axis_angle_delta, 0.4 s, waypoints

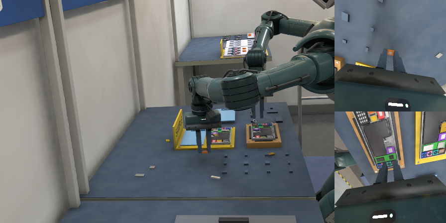R 324 -9 70, 0 0 -100, 94 34 0, 16. L 402 295 45, 0 0 -100, 85 52 1, 17. Base. Camera -207 1544 592, 49 -83 -29, -87 -48 -9

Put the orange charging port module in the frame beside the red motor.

right position: 3.9 -12.2 1.9; rotation: -1.00 0.04 -0.01 0.3
left position: -8.2 -12.1 1.6; rotation: -0.05 0.07 -1.00 5.8; gripper: 1.2
base: 0.0 0.0 0.0
